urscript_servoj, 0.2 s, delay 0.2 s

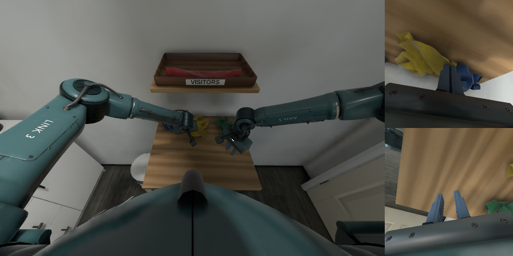R joints 95 38 -124 108 -99 58 -53, 423 -173 95, 6 0 -100, 82 57 5, 23. L joints 86 8 -124 78 57 -54 -77, 564 38 63, 50 6 -87, -19 98 -4, 2. Torso joints 429. Base. Head 0 48. Camera 108 0 596, 67 0 -74, 0 -100 0
servoj([1.6646, 0.6690, -2.1655, 1.8827, -1.7328, 1.0183, -0.9265]) # right
rq_move(203) # right
servoj([1.4993, 0.1325, -2.1587, 1.3566, 0.9914, -0.9484, -1.3415]) # left
rq_move(251) # left
set_torso([0.429])
set_base([0.000, 0.000, 0.0000])
set_head([0.0011, 0.8376])

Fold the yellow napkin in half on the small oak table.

servoj([1.6621, 0.6674, -2.1666, 1.8809, -1.7355, 1.0164, -0.9251]) # right
servoj([1.5135, 0.2841, -2.1153, 1.5497, 1.0195, -0.9543, -1.1636]) # left
rq_move(248) # left
set_torso([0.430])
set_base([0.000, 0.000, -0.0001])
set_head([0.0034, 0.8361])
